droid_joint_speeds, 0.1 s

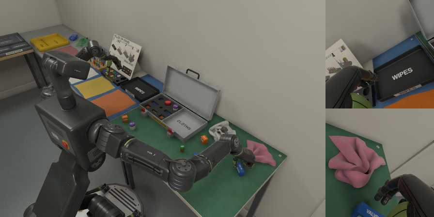R joints 58 86 -66 80 -118 54 -131, 449 -650 56, -1 0 -100, 71 -70 -1, 42, tips 15 18 125, 23 75 126, 6 75 125, -10 41 63, -21 40 57. L joints 73 56 -42 105 64 -97 36, 514 299 246, 0 0 -100, -100 0 0, 96, tips 15 12 123, 21 -106 124, 4 -106 125, -13 -107 122, -28 -104 102. Torso joints 357. Base. Camera -298 -767 937, 61 49 -62, 61 -79 -2

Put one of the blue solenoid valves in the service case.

[-0.10, -0.03, -0.07, -0.03, -0.05, -0.15, 0.10, 0.56, 0.000, 0.000, 0.000, 0.000, 0.000, 0.000, 0.000, 0.000, 0.000, 0.000, 0.000, 0.000, 0.000, 0.000, 0.000, 0.00, 0.00, 0.00, 0.00, 0.00, 0.00, 0.00, 0.00, 0.000, 0.000, 0.000, 0.000, 0.000, 0.000, 0.000, 0.000, 0.000, 0.000, 0.000, 0.000, 0.000, 0.000, 0.000, 0.000, 0.000, 0.000, 0.00]
